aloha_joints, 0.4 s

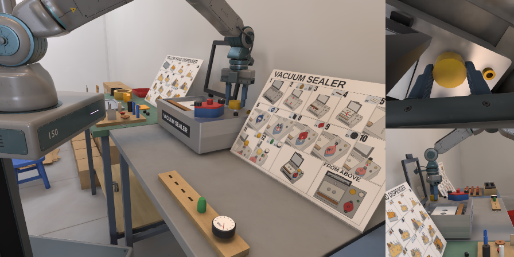R joints -18 56 24 69 -23 59 -20, 613 328 135, 0 0 -100, 90 -43 0, 47. Torso joints 499. Camera 560 -583 337, -10 94 -32, 99 12 3
[-0.315, 0.986, 0.411, 1.207, -0.401, 1.031, -0.354, 0.42, 0.499]

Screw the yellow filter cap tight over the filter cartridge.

[-0.372, 0.972, 0.306, 1.200, -0.297, 1.023, 0.063, 0.52, 0.499]
